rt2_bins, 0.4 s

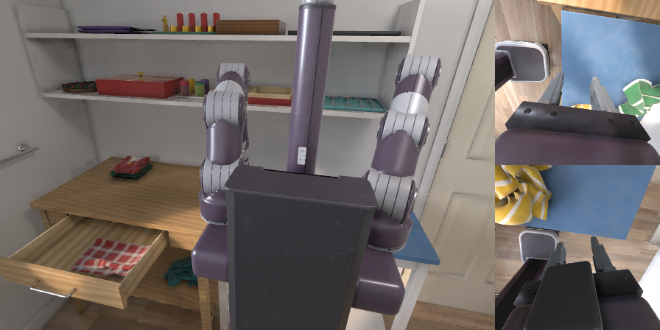R 404 -298 984, 20 -6 -98, 34 -93 12, 50. L 421 241 971, 13 2 -99, 99 -9 13, 50. Base. Camera -520 -7 1537, 88 20 -42, 23 -97 1

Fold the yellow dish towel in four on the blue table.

0 151 130 125 109 121 163 119 128 128 128 128 128 128 118 128 128 128
